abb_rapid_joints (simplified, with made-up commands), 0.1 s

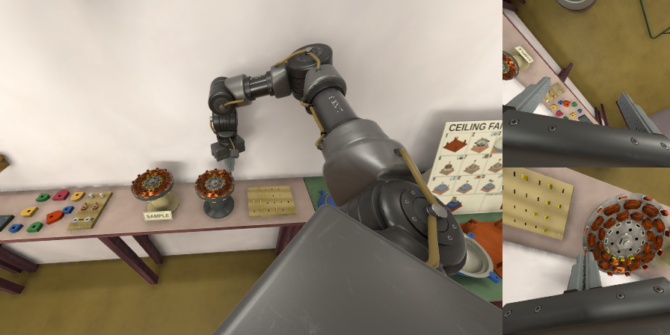R joints 106 46 -120 94 -71 10 149, 539 -391 187, 0 0 -100, 21 98 0, 2. L joints 138 11 -137 67 -82 56 130, 583 246 498, 0 0 -100, 0 100 0, 110. Torso joints 791. Base. Head -46 43. Camera 108 -60 692, 51 -53 -68, -72 -69 0
T_ROB_R: MoveAbsJ [106.5,45.7,-120.4,93.8,-70.6,10.2,148.9], v10, fine, tool0;
T_ROB_R: g_MoveTo 1.5;
T_ROB_L: MoveAbsJ [138.4,10.6,-137.3,67.1,-82.0,56.2,129.6], v10, fine, tool0;
T_ROB_L: g_MoveTo 110.0;
Set_torso [790.6];
Set_base [0.0,0.0,0.0];
Set_head [-46.1,43.1];

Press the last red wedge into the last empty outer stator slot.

T_ROB_R: MoveAbsJ [106.5,45.8,-120.5,93.9,-70.6,10.2,148.9], v10, fine, tool0;
T_ROB_R: g_MoveTo 0.0;
T_ROB_L: MoveAbsJ [138.4,10.5,-137.3,67.1,-82.0,56.2,129.6], v10, fine, tool0;
Set_base [0.2,0.0,0.0];
